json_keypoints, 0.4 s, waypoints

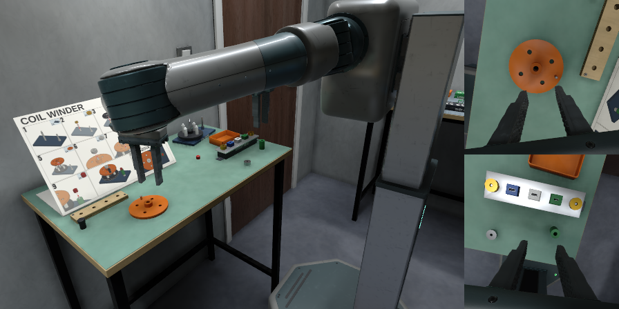R 394 -8 125, 0 0 -100, 1 -100 0, 48. L 478 462 74, 0 -1 -100, 94 35 0, 46. Base. Camera -195 936 514, 55 -71 -43, -80 -60 -3
{"right": {"points": [393.7, -8.1, 245.2, 393.7, 26.2, 125.2, 394.5, -42.0, 125.1]}, "left": {"points": [478.0, 462.6, 193.8, 509.2, 473.4, 73.8, 447.1, 450.4, 73.9]}, "base": [0.0, 0.0, 0.000]}

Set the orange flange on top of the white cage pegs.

{"right": {"points": [393.8, -8.3, 245.2, 393.8, 26.1, 125.3, 394.6, -42.1, 125.1]}, "left": {"points": [459.5, 497.5, 169.1, 489.8, 510.9, 49.1, 429.6, 483.3, 49.1]}}
